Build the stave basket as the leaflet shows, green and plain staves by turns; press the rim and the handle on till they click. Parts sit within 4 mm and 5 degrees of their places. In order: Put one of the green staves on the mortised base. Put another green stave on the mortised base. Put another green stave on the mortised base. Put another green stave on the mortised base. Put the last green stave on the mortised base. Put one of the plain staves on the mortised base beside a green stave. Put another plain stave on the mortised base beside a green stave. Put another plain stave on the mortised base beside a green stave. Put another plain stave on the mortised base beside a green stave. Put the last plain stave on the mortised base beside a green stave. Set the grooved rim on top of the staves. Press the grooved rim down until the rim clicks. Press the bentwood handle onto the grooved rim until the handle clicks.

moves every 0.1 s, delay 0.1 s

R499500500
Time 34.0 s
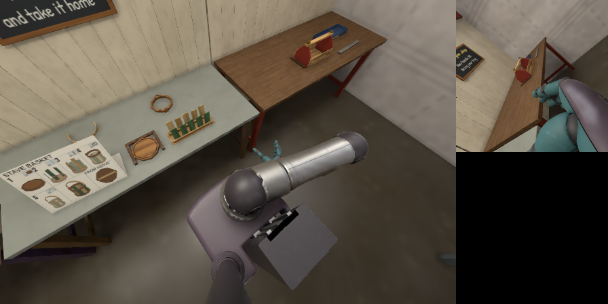C562 R547679353464505593593504536096t515488623i521606624m504606625r487607622l472604602e594614314

R499497500
R499490500e500490500
R499482500e500482500
R499479500e500479500
R499483499
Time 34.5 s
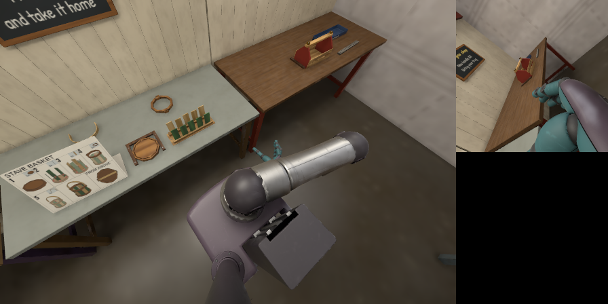C562 R547679353464505593593504536096t515488623i521606624m504606625r487607622l472604602e594614314

R499490499
hold
hold
hold
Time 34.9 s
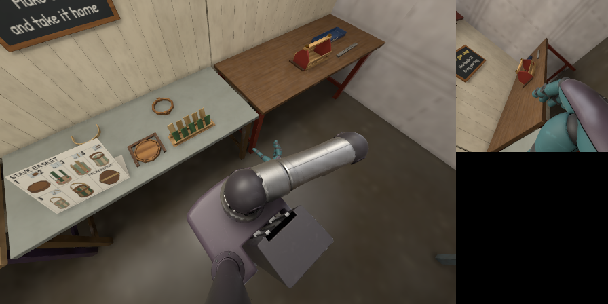C562 R547679352464505593593504536096t515488623i521606624m504606625r487607622l472604602e594614314

hold
B503501500
B511504499
B523507498
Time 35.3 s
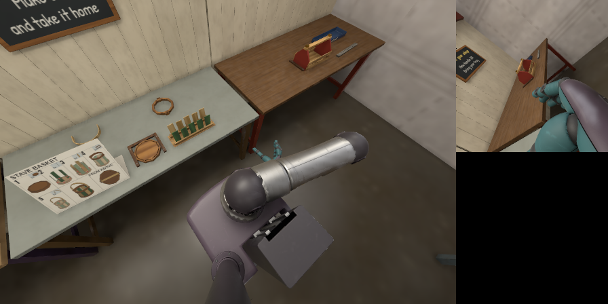C562 R547679353464505593593504536096t515488623i521606624m504606625r487607622l472604602e593614314

B534510497
B543514496
R498500501 B550516495
B556518494
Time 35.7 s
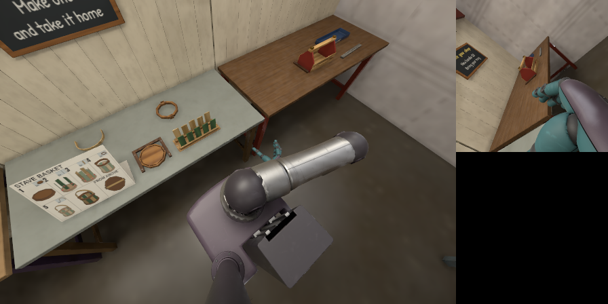C562 R547679353464505593593504536096t515488623i521606624m504606625r487607622l472604602e593614314

B560519494
B562519494
B562519494
B559519494
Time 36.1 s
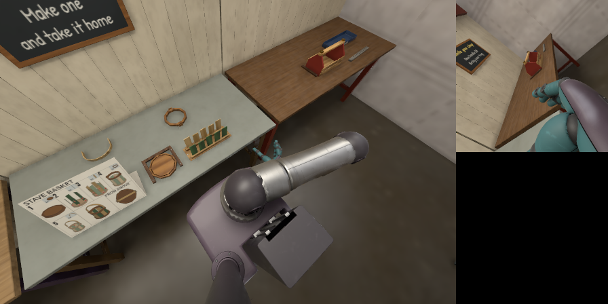C562 R547679353464505593593504536096t515488623i521606624m504606625r487607622l472604602e597614312

B554517494
B547515495
B539512496
B530509497
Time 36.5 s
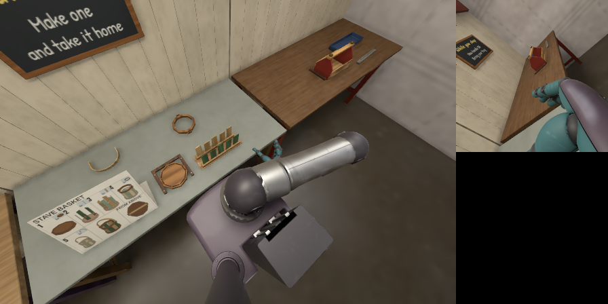C562 R548679352464505593593504535096t515488623i521606624m504606625r487607622l472604602e597614312

B519506498
B508503500
hold
hold
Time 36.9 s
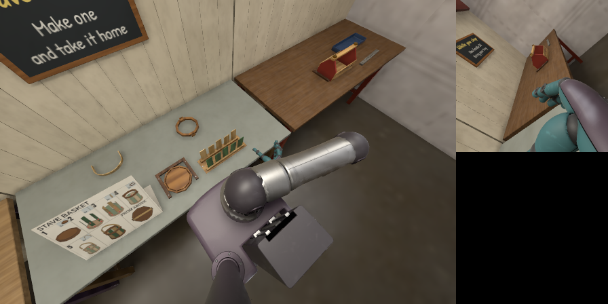C562 R548679352464505593593504535096t515488623i521606624m504606625r487607622l472604602e595614313

hold
hold
hold
Rr500499500
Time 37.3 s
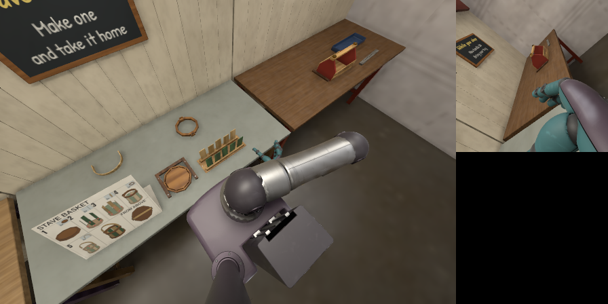C562 R547679353464505593593504536096t515488623i521606624m504606625r487607622l472604602e594614314

Ri501500500m501500500r500482501l500495503
Ri502500500r501452490l503467506
Ri502500500m502500500r502438461l507440489
Rr502458450l507444460
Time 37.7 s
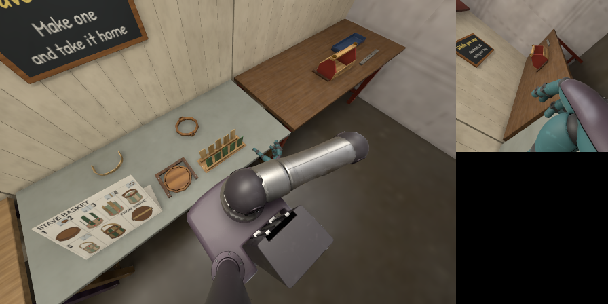C562 R547679353464505593593504536096t515488623i523605624m505606625r488569617l474581609e594614314

Rr501484463l502472455
Rr501498481
Rl501500492
Rt500504501i500494501m500495500r500500495l501500496
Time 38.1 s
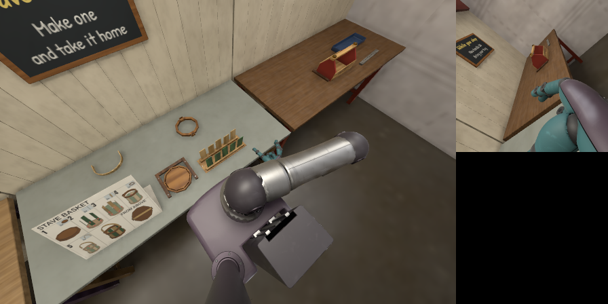C562 R547679353464505593593504536096t515488623i523606624m506606625r490540569l478539563e594614314

R498500500t500512501i500485501m500488500
R495500500t500512501i501486501m500488500
R493500500t500513500i501489500m500488500
R492499500t500512500i500489500m500488500
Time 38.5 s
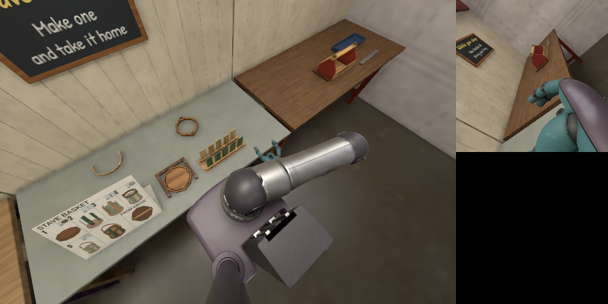C562 R546679353464505593593504535075t515501624i524590626m506593625r490540566l479539560e594615314

R494499500t500513500i500489500m500488500
R496500500t500513500i500489500m500488500
R498500500t500511500i500488500m500488500
Rt500510500i500493500m500488500
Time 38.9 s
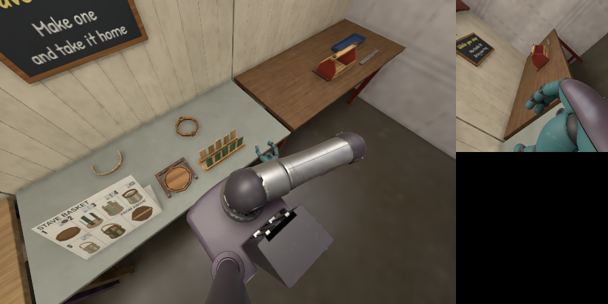C562 R545679353464505593593504536048t515515624i524577626m506579625r490540566l479539560e594616314

Rt500508500i500494500m500495500
Rt500502500i500496500m500495500
Rt500503500
R497500500500499500500t500507499i499495499m500495499r500500499l500500499
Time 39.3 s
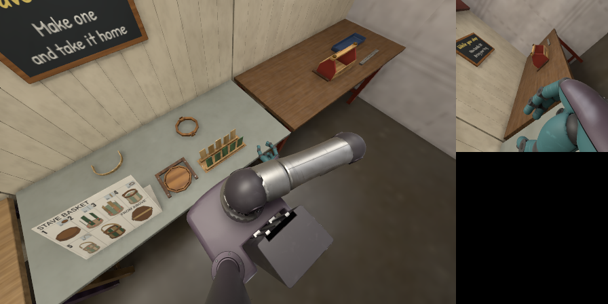C562 R545679353464505593593504536031t515523624i524568626m506569625r490540566l479539560e594616314

R494501502499497501500t500502500i500500499m500499500r501500500
R489503504498494502500i500501500
R483504506497490503500r500500501e496495507
R477505507496487503500e495492511
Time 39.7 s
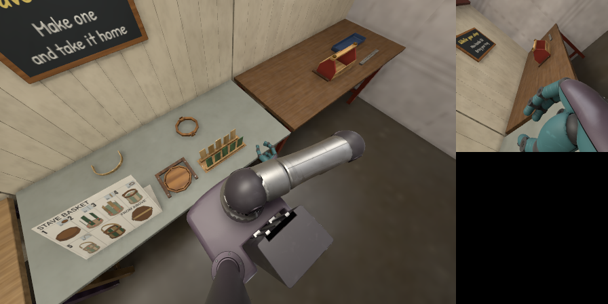C562 R542679354460506591592506540027t515526624i524568625m506568625r491540566l479539559e593615316

R471506508495483504500e492490515
R465508507494480504500e491487518
R460510505492477504500e489486520
R456511502491475504500e488484522
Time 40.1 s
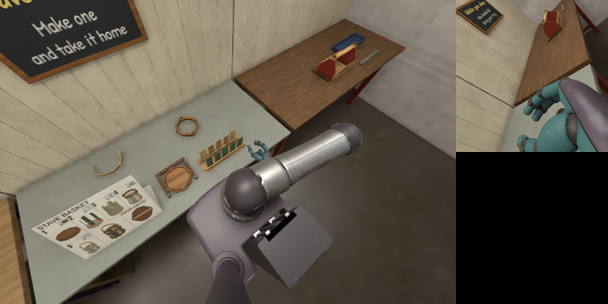C562 R529683356438509578578515560028t515525624i524568625m506568625r490540566l479539559e590611322

R452513498489472504500e484483525
R449515492487470503500e482481527
R448516485485467501500e477479529
R448518477483465499500e475477529
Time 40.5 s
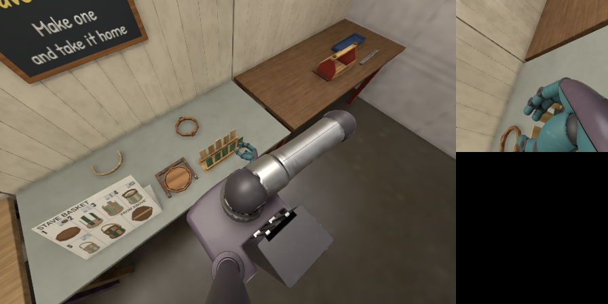C562 R512687354417515554556526579028t515525624i524568625m506568625r490540566l479539559e586607329

R451520469482463496500e472476529
R457522462480462493500e468474529
R465524455479462490500e466473529
R476525450479461486500e463473527
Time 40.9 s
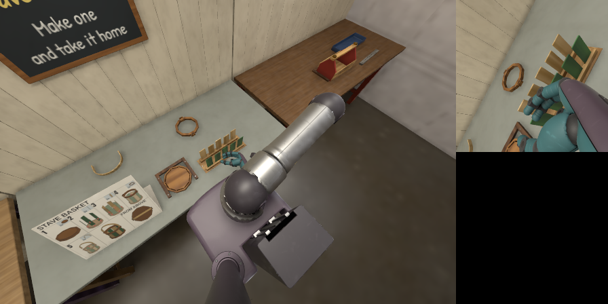C562 R493696338404528501514547587028t515525624i524568625m506568625r490540566l479539559e573597342

R489526447480461482500e460473526
R503526448481461478500e456471525
R517524452483461474500e454470522
R531522459486462470500e452470519
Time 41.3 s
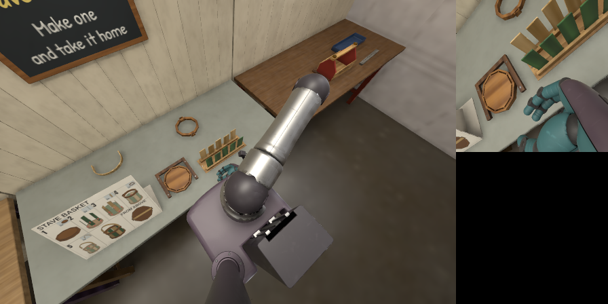C562 R492705320420541456491564576028t515525624i524568625m506568625r490540566l479539559e563590348

R544519470489463466500e451471515
R554515483493464463500e450471512
R561510498498466461500
R562504513503467460500e444476508
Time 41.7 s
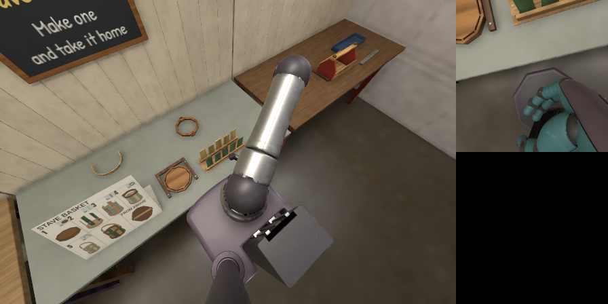C562 R510713309469557424490578562028t515525624i524568625m506568625r490540566l479539559e547580354

R556500528507468461500
R542499539511470464500e434490509
R522502545515472471500e434500509
R503505546517475478500e434508508
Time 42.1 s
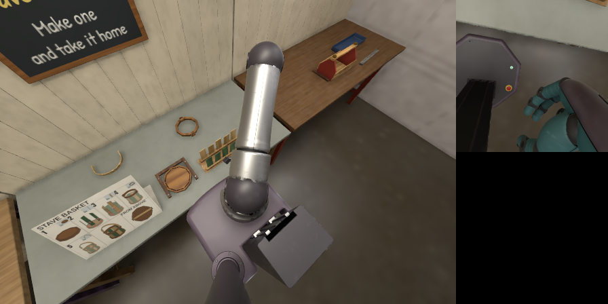C562 R532714321532565431502572569028t515525624i524568625m506568625r490540566l479539559e521573358

R488507547519477485500e434512505
R476507546521478490500e437514501
R467507545522479495500e439514497
R459506542522479499500e442514493
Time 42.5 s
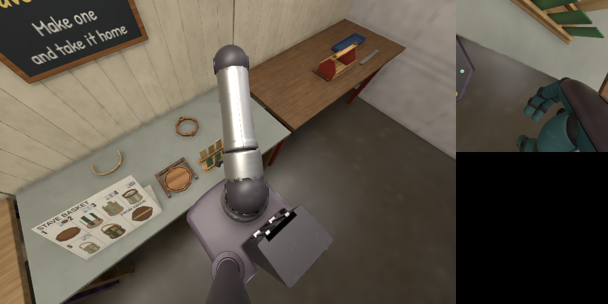C562 R528716337556571456492557582028t515525624i524568625m506568625r490540566l479539559e504576359

R452505538521480502500e446513490
R448504532520481506500e450513488
R445503526518482509500e454512486
R445502520516484510500e458511485
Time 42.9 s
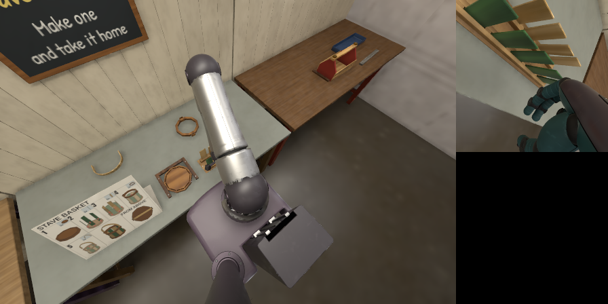C562 R511718352560580490470534589028t515525624i524568625m506568625r490540566l479539559e484581356

R446501514514485511500e462510484
R448500509511486512500e468509484
R453500504509488512500e472508485
R459500501507489511500e477507487
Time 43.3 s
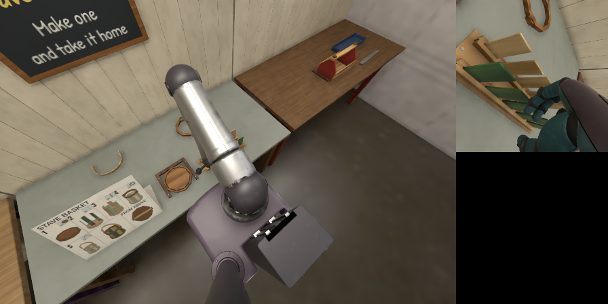C562 R491719359548587514450514586028t515525624i524568625m506568625r490540566l479539559e470584350

R465499499505491509500e481506488
R472499498504493507500e486505491
R480499497503495506500e489504493
R488500498502497504500
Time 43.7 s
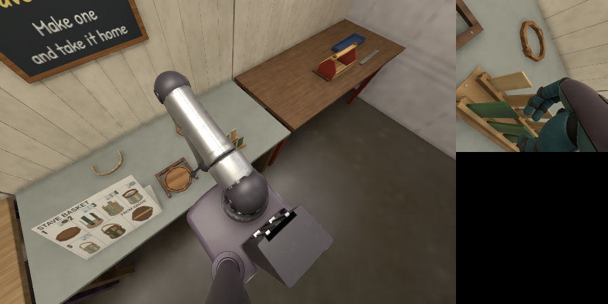C562 R478719359537590524441502581028t515525624i524568625m506568625r490540566l479539559e463586346

R495499499
R499499500500499501500
hold
hold
